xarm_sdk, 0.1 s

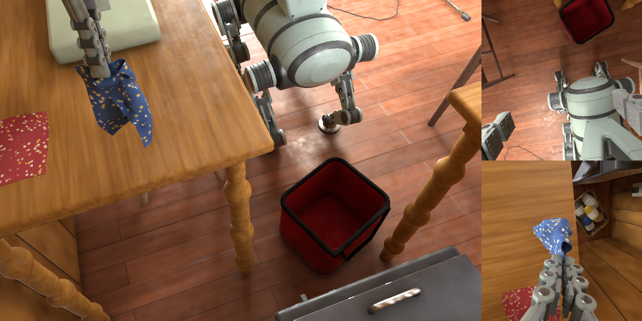R 616 -576 941, 22 -8 -97, 91 -33 24, 2. L 403 107 933, 0 0 -100, 0 -100 0, 116. Camera 1061 -516 1276, -55 16 -82, 33 94 -4
right.set_servo_cartesian([615.7, -576.1, 940.6, 166.3, 0.0, 70.1])
right.set_gripper_position(11)
left.set_servo_cartesian([403.2, 107.4, 932.9, 180.0, 0.0, 0.0])
left.set_gripper_position(850)

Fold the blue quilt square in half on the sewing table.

right.set_servo_cartesian([621.1, -580.8, 942.6, 165.3, -0.2, 70.1])
right.set_gripper_position(0)
left.set_servo_cartesian([403.2, 107.5, 932.8, 180.0, 0.0, 0.0])
